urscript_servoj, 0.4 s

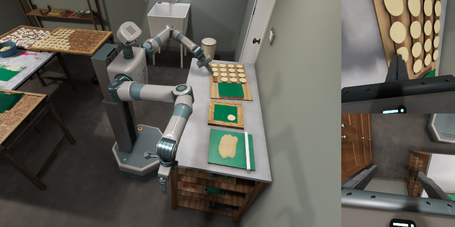R joints 104 4 88 90 76 91 86, 496 -636 1050, 0 0 -100, 0 100 0, 128. L joints 75 84 -88 120 51 -56 -32, 585 521 899, 59 10 -80, 79 13 60, 2. Torso joints 675. Base. Camera 637 -1054 1971, -19 66 -72, 96 26 -1
servoj([1.8143, 0.0621, 1.5322, 1.5675, 1.3279, 1.5938, 1.5046]) # right
rq_move(0) # right
servoj([1.3174, 1.4735, -1.5415, 2.0913, 0.8870, -0.9797, -0.5593]) # left
rq_move(252) # left
set_torso([0.675])
set_base([0.000, 0.000, 0.0000])

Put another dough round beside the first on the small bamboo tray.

servoj([1.3826, 1.4777, -1.4779, 2.1147, 0.9879, -1.0782, -0.6156]) # left
rq_move(247) # left
set_base([0.000, 0.000, 0.0004])
